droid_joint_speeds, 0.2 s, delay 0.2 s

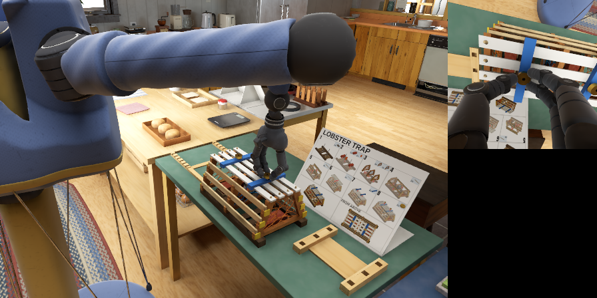R joints 107 49 -117 123 -71 2 54, 631 -266 980, -1 3 -100, -30 95 4, 16, tips 0 -20 175, 15 19 177, -15 18 178. Torso joints 774. Camera 96 -1127 1575, 35 82 -45, 92 -39 1

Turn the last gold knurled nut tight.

[-0.05, -0.01, 0.07, 0.02, -0.08, -0.05, 1.79, 0.99, 0.000, 0.000, 0.000, 0.000, -0.003, -0.005, 0.000, 0.000, 0.000, -0.002]
